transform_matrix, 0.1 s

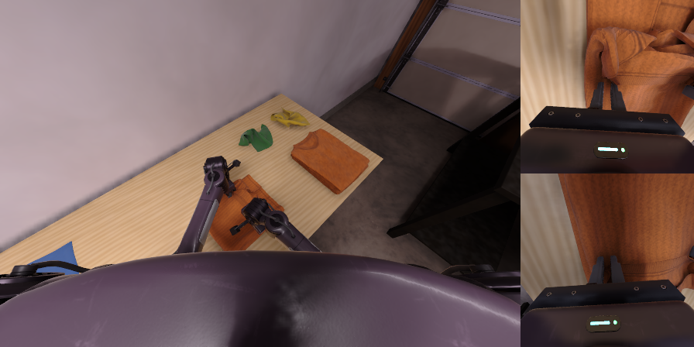R 332 28 839, 9 8 -99, 74 66 12, 12. L 468 149 843, -7 -6 -100, -75 -66 9, 12. Base. Head 0 58. Camera 123 0 1577, 53 0 -85, 0 -100 0
right matrix: -0.665 0.741 0.092 0.332 0.747 0.661 0.078 0.028 -0.003 0.121 -0.993 0.839; gripper: 0.012
left matrix: 0.662 -0.746 -0.068 0.468 -0.749 -0.659 -0.059 0.149 -0.001 0.090 -0.996 0.843; gripper: 0.012
base: 0.000 0.000 0.000
head: 0.000 1.014

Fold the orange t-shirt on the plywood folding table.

right matrix: -0.664 0.742 0.093 0.342 0.747 0.660 0.077 0.016 -0.005 0.120 -0.993 0.843
left matrix: 0.662 -0.748 -0.053 0.479 -0.749 -0.659 -0.068 0.138 0.016 0.085 -0.996 0.848
